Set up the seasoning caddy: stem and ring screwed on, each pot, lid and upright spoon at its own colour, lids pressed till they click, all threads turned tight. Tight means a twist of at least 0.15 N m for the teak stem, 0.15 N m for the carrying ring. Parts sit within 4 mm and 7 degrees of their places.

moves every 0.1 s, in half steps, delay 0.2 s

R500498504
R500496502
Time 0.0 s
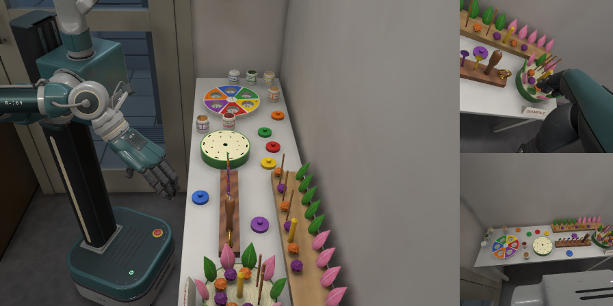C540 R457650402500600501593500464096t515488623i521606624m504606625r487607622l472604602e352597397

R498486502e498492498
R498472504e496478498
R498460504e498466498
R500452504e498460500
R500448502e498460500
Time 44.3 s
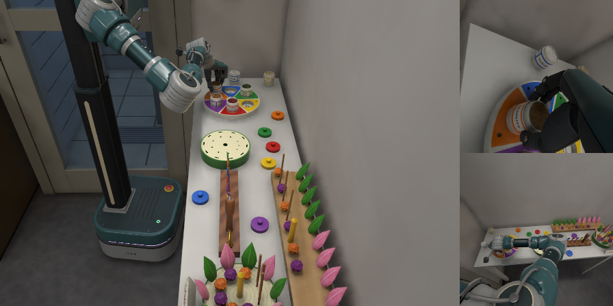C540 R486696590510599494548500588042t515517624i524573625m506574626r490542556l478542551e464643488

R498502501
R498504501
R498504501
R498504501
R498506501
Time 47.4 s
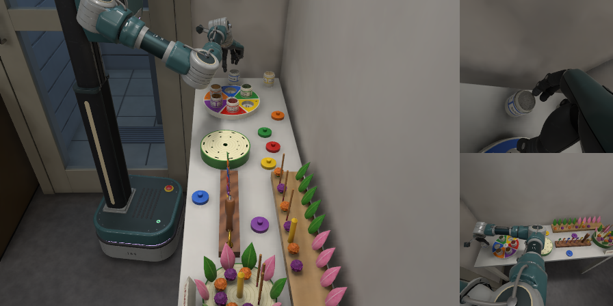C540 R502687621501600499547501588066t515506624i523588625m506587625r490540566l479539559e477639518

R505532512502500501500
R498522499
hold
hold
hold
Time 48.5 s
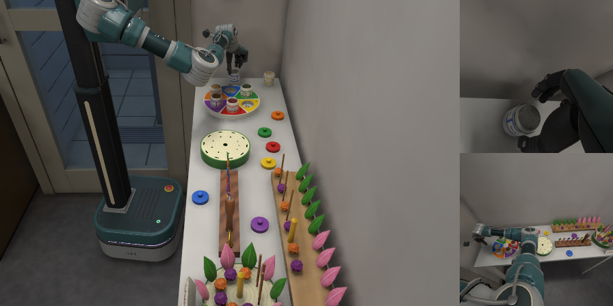C540 R505697627500600500547500588057t515510624i523583625m506582625r490540566l479539560e475644525

R498514499t500504500i500495500m500495500
Rt500504500i500495500m500495500
Rt500504500i500495500m501500500
Rt500499500i500495500m500501500
Rt500504499i500499499m500497499r500500499
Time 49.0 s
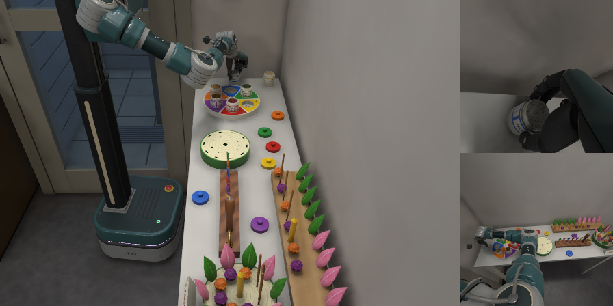C540 R505701627500600500547500588045t515515625i523576625m506575626r490540566l479539560e474645525

Rt501511498i500496499m500493498r500500497l500500498
Rt502519497i499493499m500491498l501500497
R498496501i499492499r500500497
R498484501t501518497i499491499m500491498r500500497l501501497
R499472502r500500497
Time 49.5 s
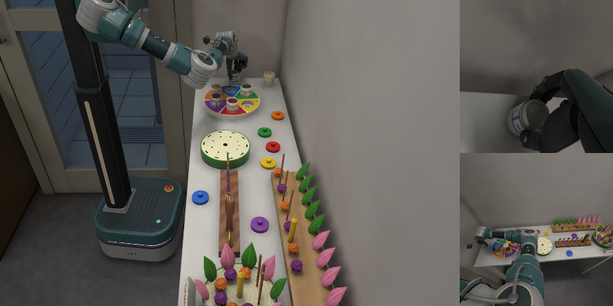C540 R505701627500600500547500588042t515517624i524575625m506575625r490540563l479539557e474645525

R499462502r500500497l500500498
R498462501i499491498r500500497l500500498
R498474499
Rr500501497l500501498
hold
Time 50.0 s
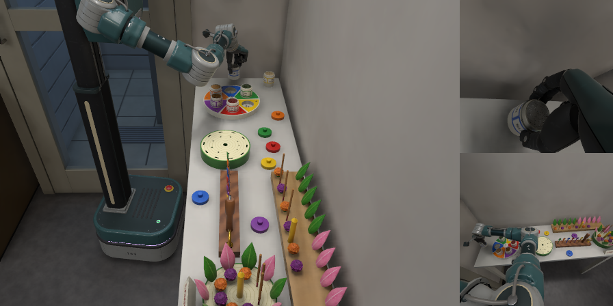C540 R505694627500600500547500588042t515517624i524574625m506574625r491540559l479540554e476642524

hold
Rr499501499l500501499
R498498499
R496486493500498500500
R493476479500494500500r500502499l500501499
R491478458500484500500
R489486438500476500500
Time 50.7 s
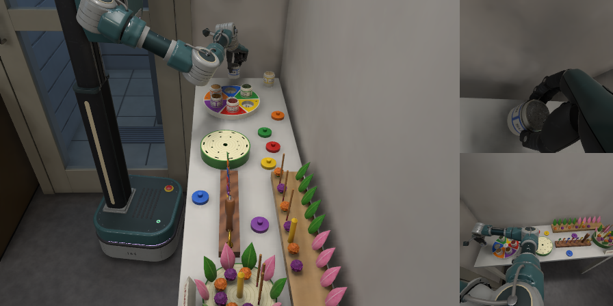C540 R505692625500600500546500589042t515517624i524574625m506574625r490541557l478541552e476641522

R486494427500472500500e496480428
R485498423500470500500e492478425
R485502427500472500500
R486506440499476502500
R490514462499484502500
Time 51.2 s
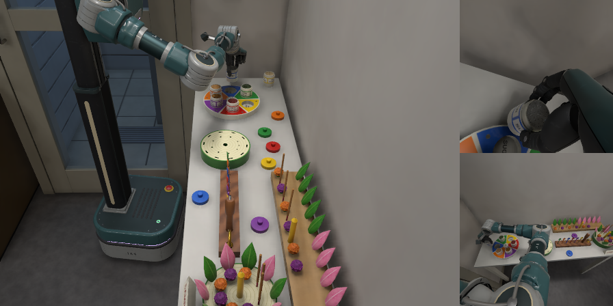C540 R502690608501600500525500597042t515517624i524574625m506574625r490543556l478542551e475636503

R493520479500492500500
R496516493
hold
R499498502498500499500
hold
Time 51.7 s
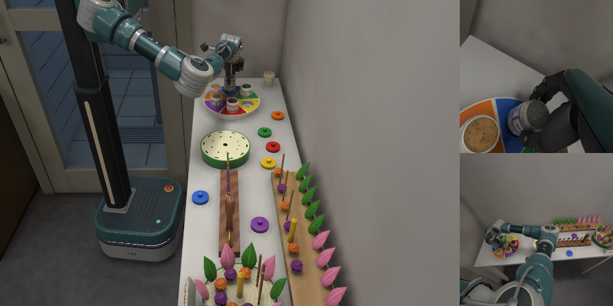C540 R501693600500600501515499599042t515517624i524574625m506574625r490543556l478542551e473637498

hold
R498500501
R500502500
R504506501
R503508503
R499508504
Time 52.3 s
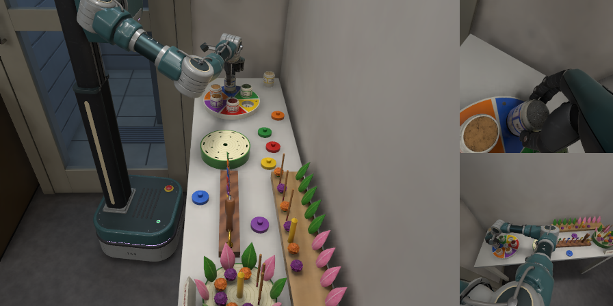C540 R501693599500600500515500599042t515517624i524574625m506574625r490543556l478542551e473637498

R498508501
R498510501
R499510502
R497510503
R498512501
